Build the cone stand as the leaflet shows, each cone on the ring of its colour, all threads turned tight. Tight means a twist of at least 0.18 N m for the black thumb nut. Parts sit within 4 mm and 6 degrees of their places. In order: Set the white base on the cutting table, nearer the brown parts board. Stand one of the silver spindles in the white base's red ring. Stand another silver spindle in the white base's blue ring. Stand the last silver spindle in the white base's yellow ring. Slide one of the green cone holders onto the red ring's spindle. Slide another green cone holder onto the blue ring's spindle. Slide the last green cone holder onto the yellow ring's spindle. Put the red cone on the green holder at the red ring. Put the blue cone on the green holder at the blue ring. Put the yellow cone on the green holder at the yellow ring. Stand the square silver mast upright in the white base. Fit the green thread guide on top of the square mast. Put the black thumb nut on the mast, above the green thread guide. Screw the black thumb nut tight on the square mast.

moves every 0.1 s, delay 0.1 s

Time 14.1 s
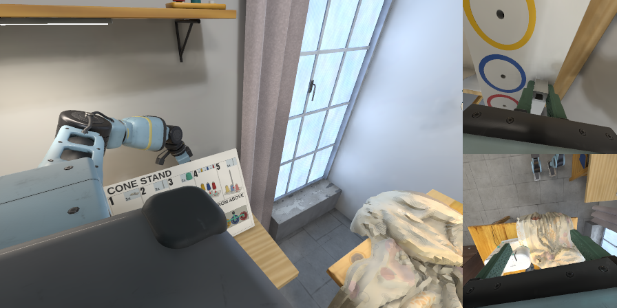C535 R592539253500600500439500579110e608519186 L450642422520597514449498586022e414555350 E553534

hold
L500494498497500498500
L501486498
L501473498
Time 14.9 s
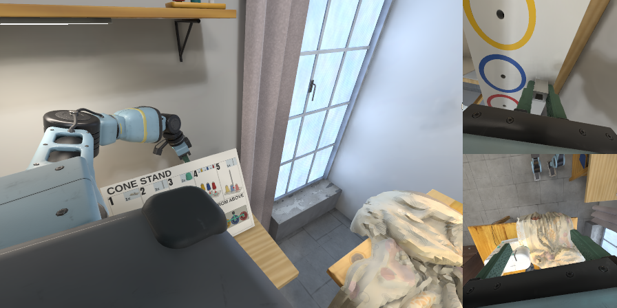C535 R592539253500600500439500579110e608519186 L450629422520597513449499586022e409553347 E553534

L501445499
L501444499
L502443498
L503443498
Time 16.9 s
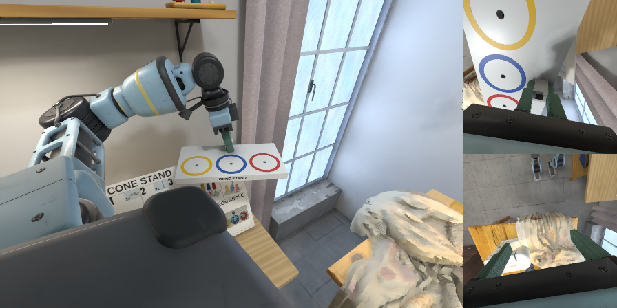C535 R592539253500600500439500579110e608520186 L498578371524597503493499600022e415548351 E553534

L516496481497505499500e512495506
L507494491
hold
hold
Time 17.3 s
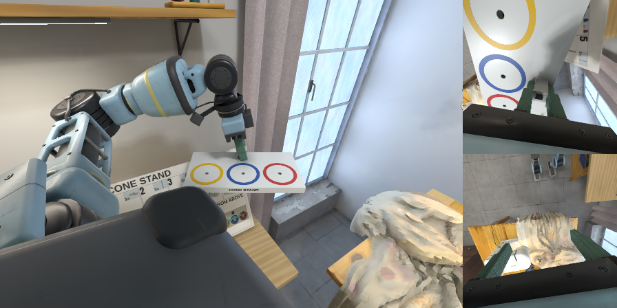C535 R592539253500600500439500579110e608519186 L506577362526597501501498600022e418546352 E553534

L500495499497500500500
hold
L500495498497500500500
B499499503
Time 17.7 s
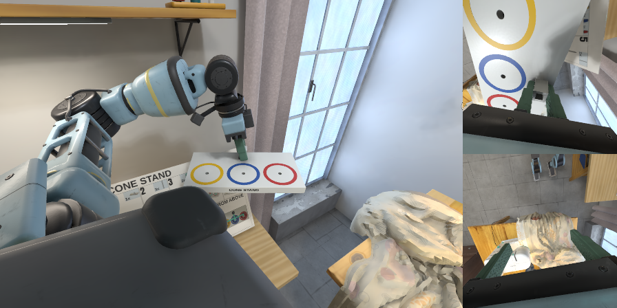C535 R592539253500600500439500579110e608519186 L506578363525597501501499600022e419546353 E553534

L499495498497500500500 B498494512
B496488525
B493482538
B491477549
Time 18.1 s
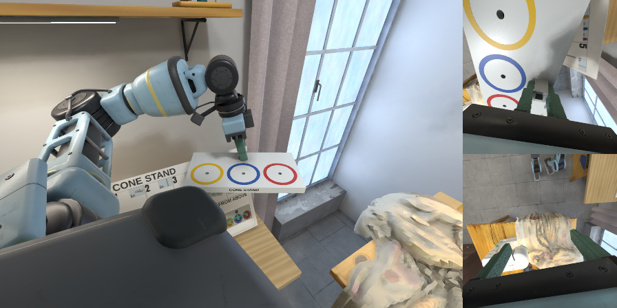C535 R592539253500600500439500579110e608519185 L506578362525597500501500600022e419546352 E553534

B490471560
B489468567
B488465573
L501494498497500501500 B488464576
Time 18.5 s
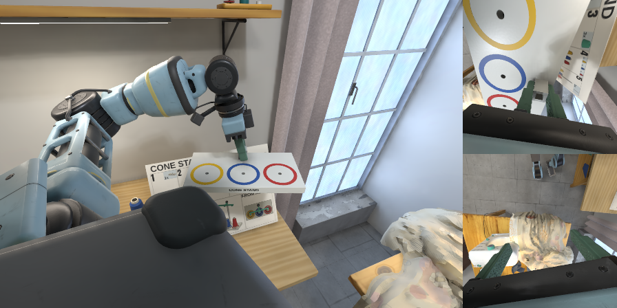C535 R592539253500600500439500579110e608519186 L506578362525597500501500600022e419546352 E553534

L500494498 B488463577
L500495498 B489464575
B489466571
B490469565
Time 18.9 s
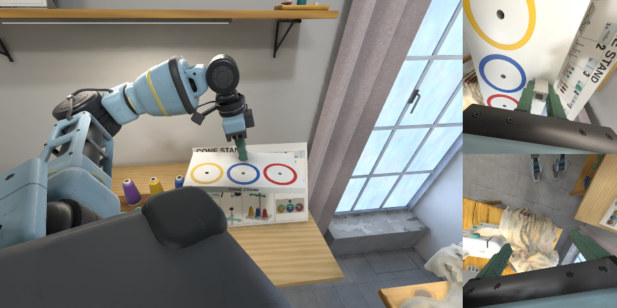C535 R592539253500600500439500579110e608519186 L506578362524597500501500600022e420546353 E553534

B491473556
B492479544
B494485533
L499495500498500500500 B496491520
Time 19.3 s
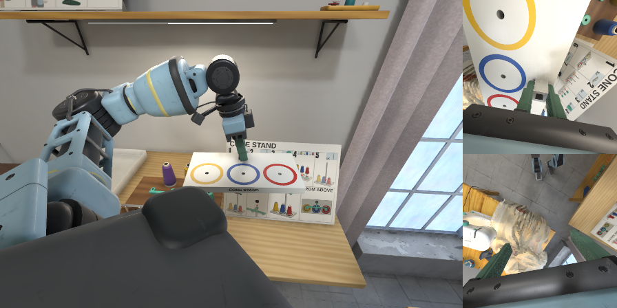C535 R592539253500600500439500579110e608519186 L506578363524597500501500600022e419546353 E553534

hold
hold
L501497500498500501500 B500500500
L507506499498501501500
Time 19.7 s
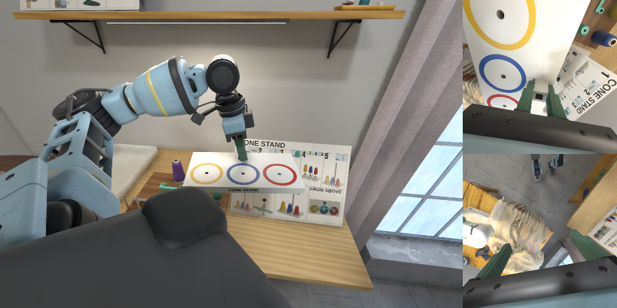C535 R592539253500600500439500579110e608519186 L506578362524597500501500600022e419546353 E553534

L515517497497501500500
L522527496497502500500
L527533497497502500500
L529537497497503500500
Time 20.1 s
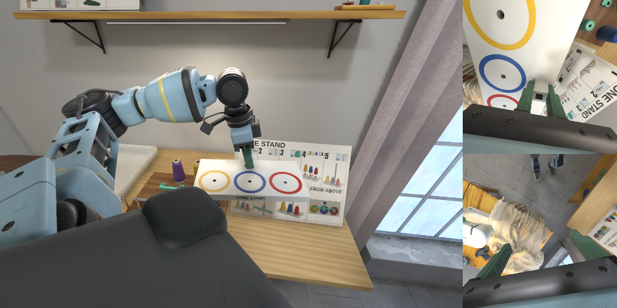C535 R592539253500600500439500579110e608519186 L512586362523597500503500600022e424546355 E553534

L530538496497503500500
L531538495497503500500e531505509
L530538496497503500500e533506508
L527539497497503500500e531510506
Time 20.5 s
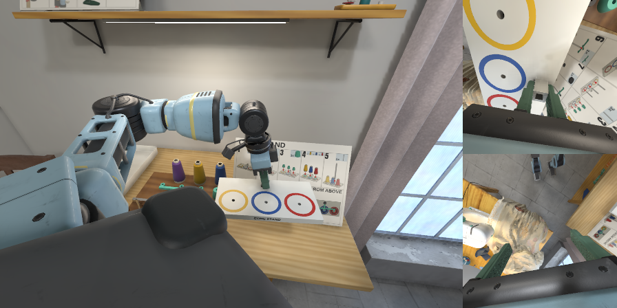C535 R592539253500600500439500579110e608519186 L525605361524597499507500600022e435549359 E553534

L523540497497503500500e528512504
L516539497e523513502
L510538497498502501500e518514501
L504537498498503501500e514514500
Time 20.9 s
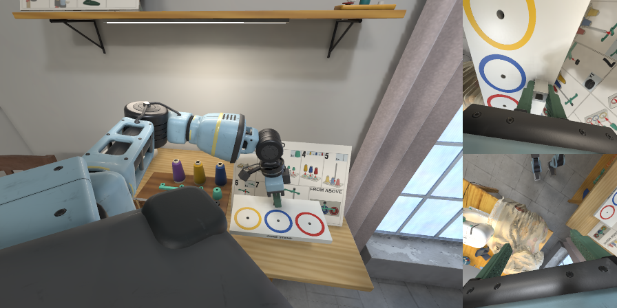C535 R592539253500600500439500579110e608519186 L535624361524597498510500600022e447554361 E553534

L501536498e511514500
L499534499497501500500e509514499
L499529498e508513499
L499518499e506508499
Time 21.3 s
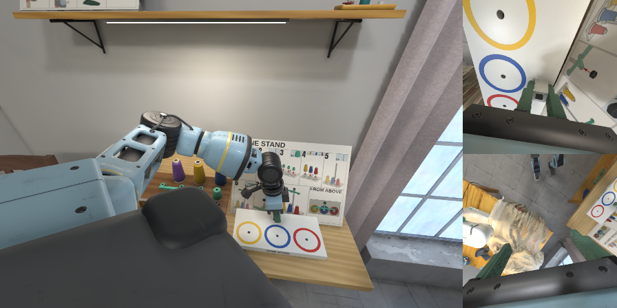C535 R592539253500600500439500579110e608520186 L537643361523597497513500599022e453561360 E553534

L499512498e505506499
L498506498e503504499
L499504498e503503500
L498505498e502503500
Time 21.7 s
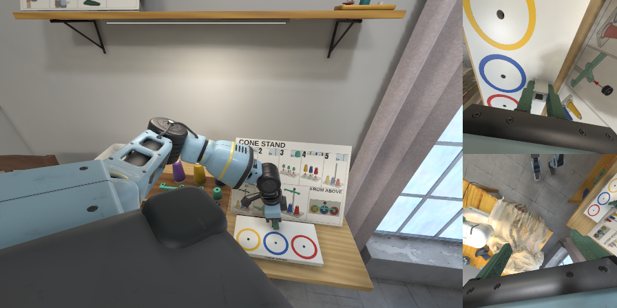C535 R592539253500600501439500579110e608519186 L537651361523597497513500599022e455565360 E553534

L499504499e502503500
L500499499e502501500
Le501501500
hold
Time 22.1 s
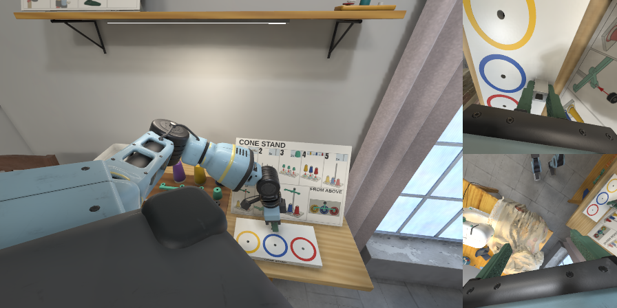C535 R592539253500600501439500579110e608520186 L537653361523597497513500599022e456566360 E553534

hold
L500504499500500500519
hold
hold
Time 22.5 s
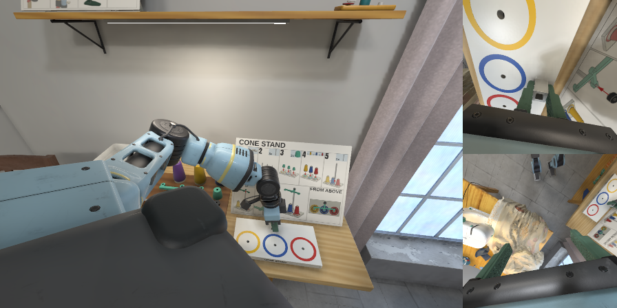C535 R592539253500600501439500579110e609520186 L537654361523597497513500599022e456566360 E553534

hold
L498500499
L494485500
L489468501500499500500
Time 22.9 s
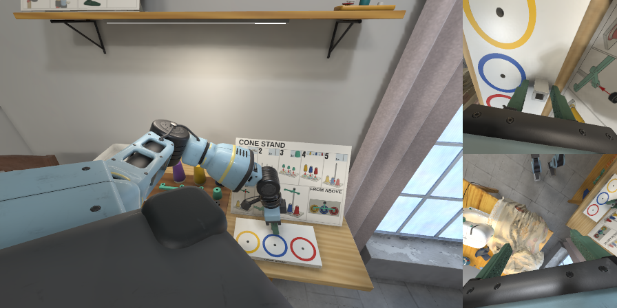C535 R592539253500600500439500579110e608520186 L537654361523597497513500599041e456566360 E553534

L479458503499495502500
L467459503498492503500
L456469505498490504500
L447482506498489504500
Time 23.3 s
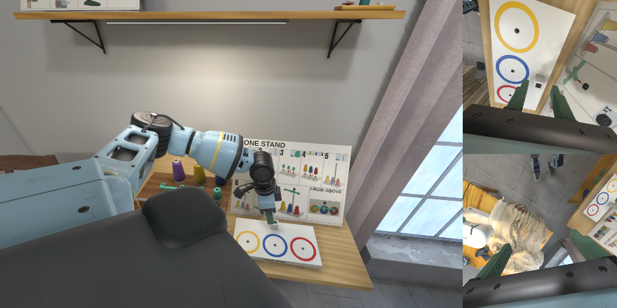C535 R592539253500600501439499579110e608520186 L529638362522598497506501600041e444559360 E553534

L443489506498489504500
L443491506498490504500
L443492506499490504500
L442492506499489504500
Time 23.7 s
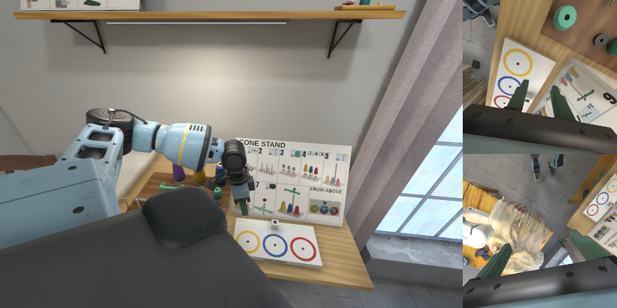C535 R592539253500600500439500579110e608520186 L505632364517599498490504599041e424555355 E553534

L442492506499489504500
L443492506499490504500
L443492506499490504500e460497469
L443491506499489503500e463500466
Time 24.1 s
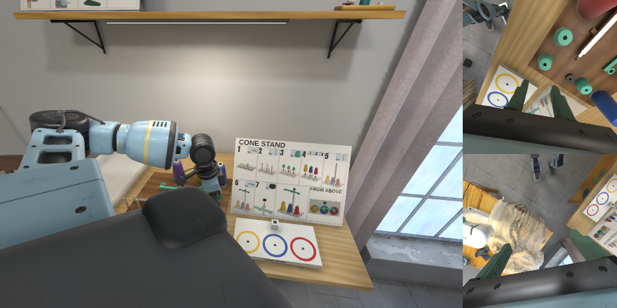C535 R592539253500600501439499579110e608520186 L480629367512599499475504597041e404552344 E553534

L444491506499489503500
L442492506499489504500
L442492506500489504500
L443492506500490504500e477497467
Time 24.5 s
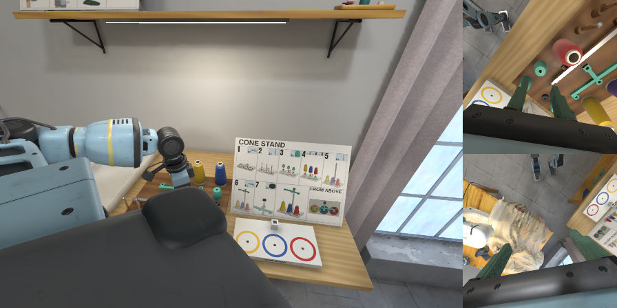C535 R592539253500600501439500579110e608519186 L455625369507600499459504591041e389551329 E553534

L444493506500490504500e481498469
L446496506500489503500e485497473
L459510504500491503500e492498484
L476520503501493503500e497500494
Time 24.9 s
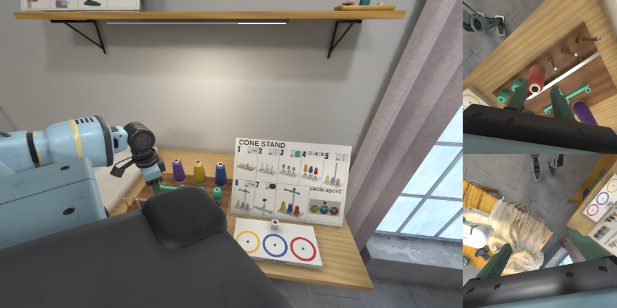C535 R592539253500600500439500579110e608520186 L431622371503600499445502583041e381550316 E553534

L489517501500496502500
hold
hold
hold
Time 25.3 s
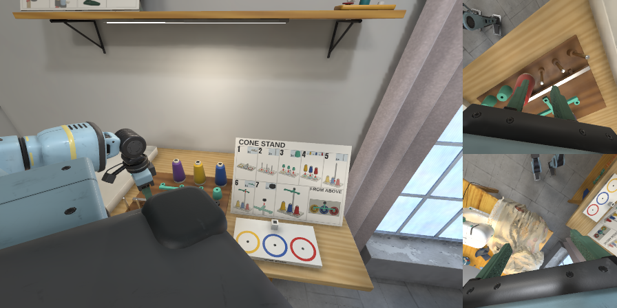C535 R592539253500600500439500579110e608519186 L424628372500600500439500580041e380550314 E553534

L500510503501500500494
L500519505
L500524504
L500524502
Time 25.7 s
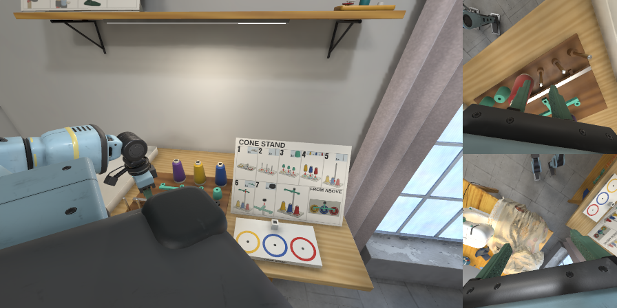C535 R592539253500600501439500579110e608520186 L425632373500600500439500580035e381550316 E553534

L500522501
L500519500e504505507
L500511500e502505503
L500504500
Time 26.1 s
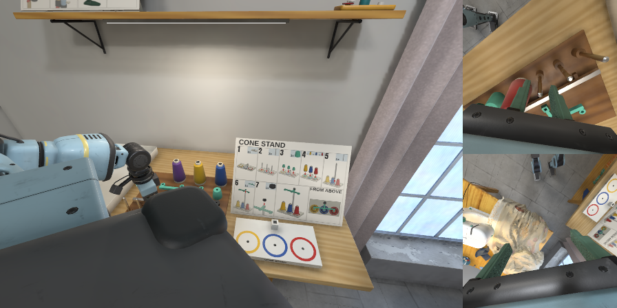C535 R592539253500600501439500579110e608520186 L424641373500600500439500580035e383551319 E553534

hold
hold
L501500500500500501464
hold
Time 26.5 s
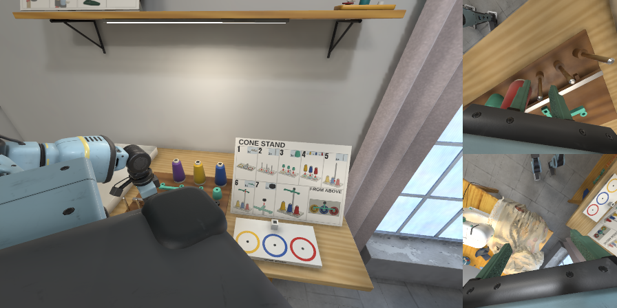C535 R592539253500600501439500579110e608519186 L424642373500600501439500580035e383552319 E553534

L500500500
hold
hold
hold
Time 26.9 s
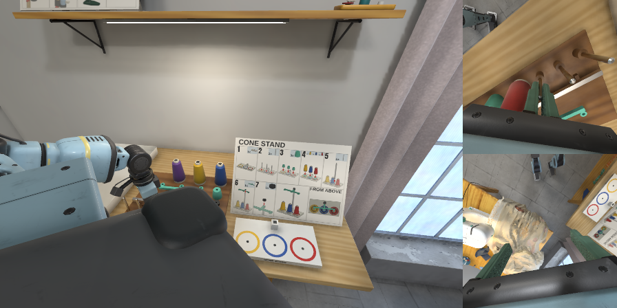C535 R592539253500600501439500579110e608519186 L424642373499600501439499580007e383552320 E553534

L500497500
L500482500
L500465500
L500452500e492495485
L501446500e493496486
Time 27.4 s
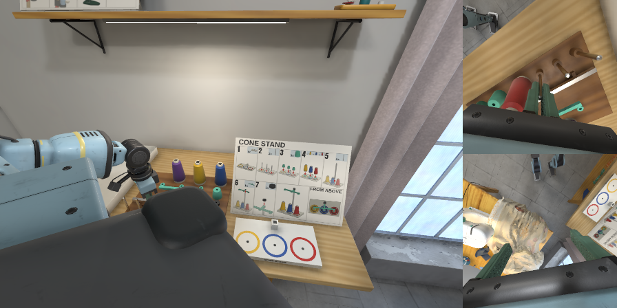C535 R592539253500600500439500579110e608519186 L424635373500600501439499579007e381550317 E553534

L504445499e496495491
L510447498e499495497
L526458494
L541474490
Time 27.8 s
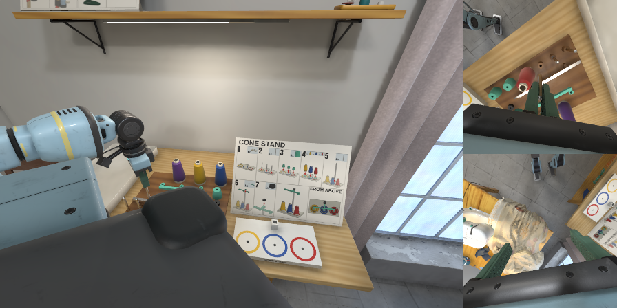C535 R592539253500600500439500579110e608519186 L426611373499600501439499580007e379548313 E553534

L551491488
L554503487
L554510487
L555511487e526507536
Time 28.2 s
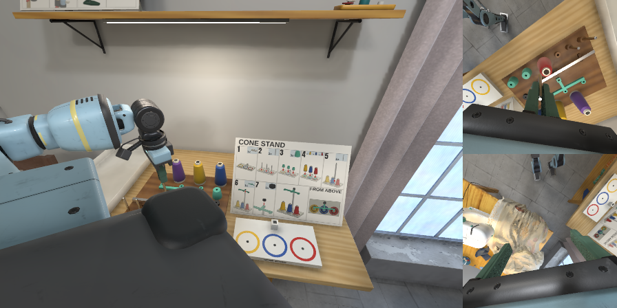C535 R592539253500600500439500579110e608519186 L446606368499600501439499580007e385547323 E553534

L555511486
L554511487
L553512486
L555511486
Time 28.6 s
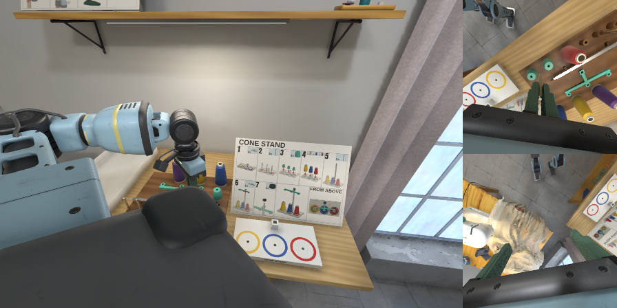C535 R592539253500600500439500579110e608519186 L470611362499600501439499579007e398550338 E553534

L555510487500500499500
L554510487
L553511487
L553511487e553507521
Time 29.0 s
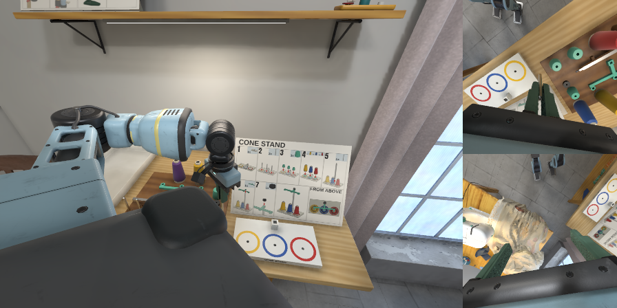C535 R592539253500600500439500579110e608519186 L493615357499600500439499579007e417553352 E553534

L554510487e555507517
L554510487e556507513
L555512486
L554511487
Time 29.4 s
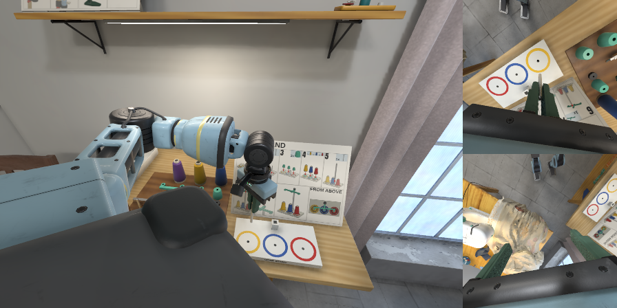C535 R592539253500600501439500579110e608520186 L517620351499600500439499579007e441557360 E553534

L554510487
L554511486
L554513486
L550515488e550507489
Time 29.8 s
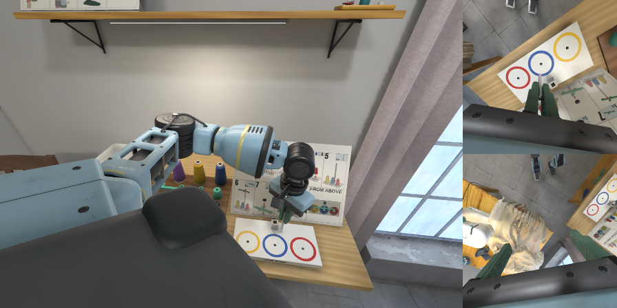C535 R592539253500600500439500579110e608519186 L540625345499600500439499579007e466561360 E553534

L536522491
L520526495
L506519499
L501507501
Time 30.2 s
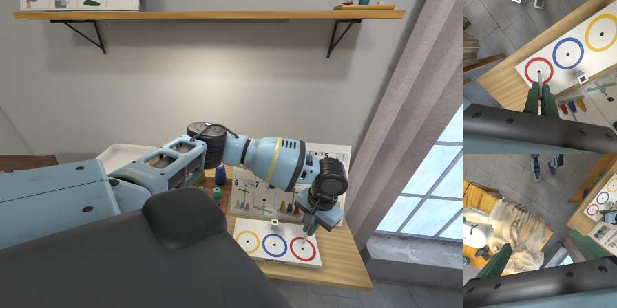C535 R592539253500600500439500579110e608519186 L556634341499600500439499579007e482566356 E553534

hold
hold
L499503499499500500500
L499507500
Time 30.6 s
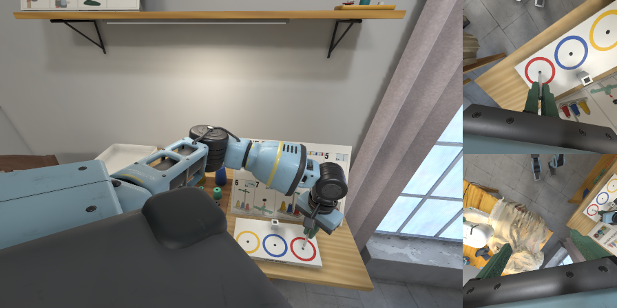C535 R592539253500600501439500579110e608519186 L556635342500600501439499579007e483567355 E553534

L499510500499500500500
L500510500
L500511500
L500511500
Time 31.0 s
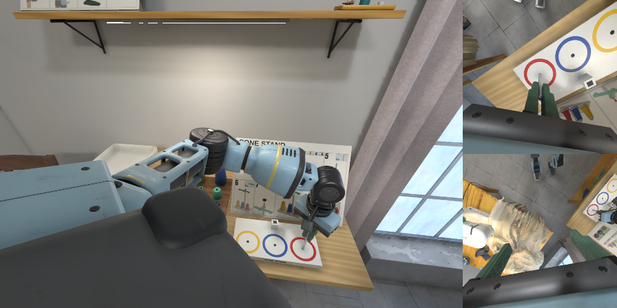C535 R592539253500600501439500579110e608519186 L556639341500600499439500579007e482569355 E553534

L500510500
L500507500
hold
hold
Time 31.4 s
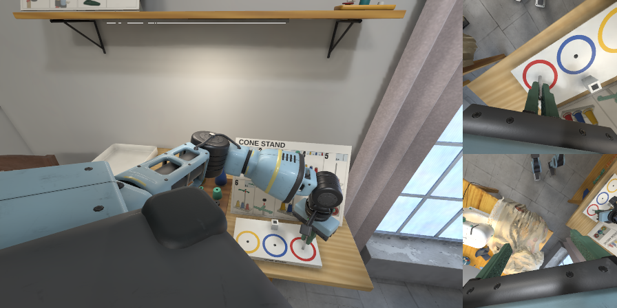C535 R592539253500600501439500579110e608519186 L556643341500600499439500580007e483571354 E553534

hold
L500502500500500500529
hold
hold
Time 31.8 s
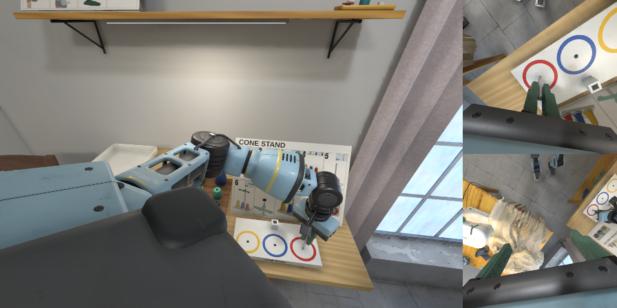C535 R592539253500600501439500579110e608519186 L556643341500600499439500580016e483571354 E553534

hold
L500499500
hold
L500490500
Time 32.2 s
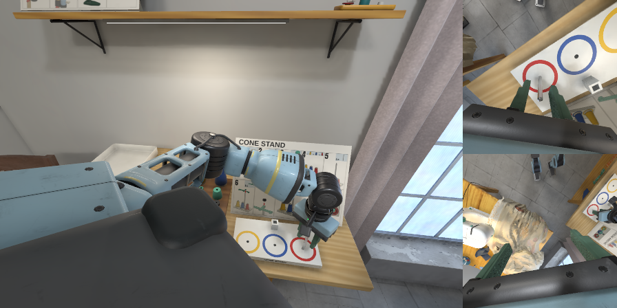C535 R592539253500600501439500579110e608519186 L556644341500600499439500580036e483571354 E553534

L500474500
L496461502500498500500e494479506
L488456504500493501500e487476508
L475462507500489501500
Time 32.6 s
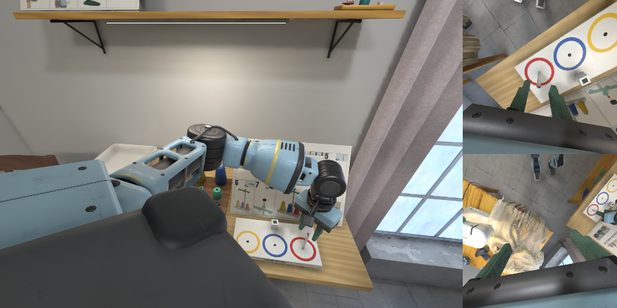C535 R592539253500600501439500579110e608520186 L555632342500600500437500578036e481566356 E553534

L459479509500488500500
L450492512500488500500
L446497513500488500500
L447499512499488500500
